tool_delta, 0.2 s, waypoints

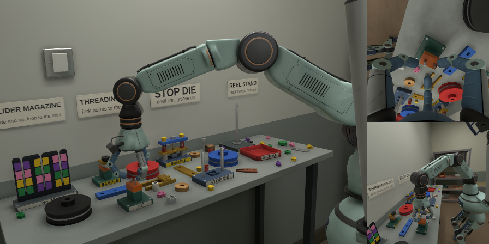R -152 330 839, -1 100 2, -57 -2 82, 41, tips 0 -29 133, 25 14 132, -25 14 132. Base. Camera 414, -1 20 98, 100 4 0

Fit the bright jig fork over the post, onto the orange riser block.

R475501470500500506503t500498500i502501500m498501500 B500500500
